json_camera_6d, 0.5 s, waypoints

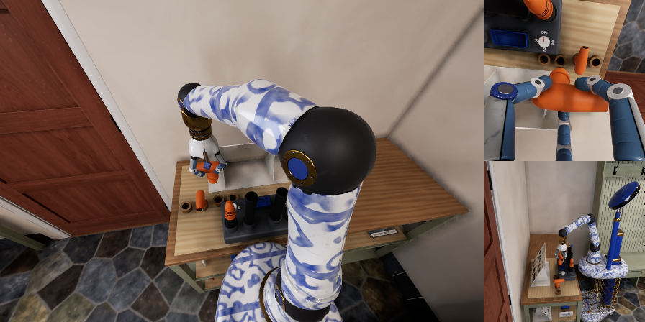R -113 27 602, -1 68 73, -97 -19 17, 41, tips 0 -28 146, 21 13 145, -29 16 146. Base. Camera 779, 0 -69 -73
{"arm": {"position": [-0.113, 0.027, 0.602], "rotation": [-0.258, 0.708, -0.657, -0.966, -0.193, 0.171], "gripper": 0.041, "thumb": [0.000, -0.028, 0.146], "index": [0.021, 0.013, 0.145], "middle": [-0.029, 0.016, 0.146]}, "base": [0.000, 0.000, 0.000]}

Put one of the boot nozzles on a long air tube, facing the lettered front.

{"arm": {"position": [-0.036, -0.004, 0.552], "rotation": [-0.752, 0.487, -0.445, -0.660, -0.548, 0.514], "gripper": 0.025, "thumb": [-0.001, -0.020, 0.143], "index": [0.015, 0.015, 0.144], "middle": [-0.014, 0.003, 0.140]}, "base": [0.000, 0.000, 0.000]}
